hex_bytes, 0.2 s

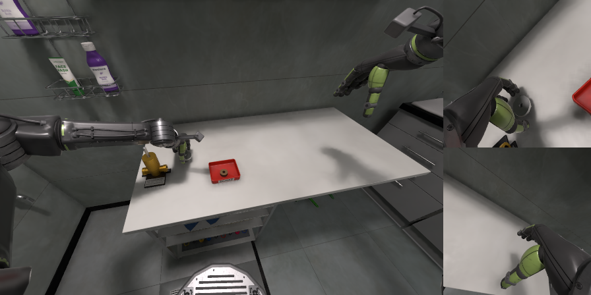R 354 187 377, 0 100 0, -2 0 100, 96, tips 15 -12 123, 21 106 124, 4 106 125, -13 107 122, -28 104 102. L -157 457 438, -1 100 0, 0 0 -100, 66, tips 15 -7 125, 23 -88 126, 6 -87 125, -10 -40 66, -22 -40 59. Camera 494, 0 69 72, 100 0 0

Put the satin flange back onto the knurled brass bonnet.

8008008008008008000008008008008008008008008008008008008008008008007FB80081B8008008008488047C9801800839800800849801800800800800800800
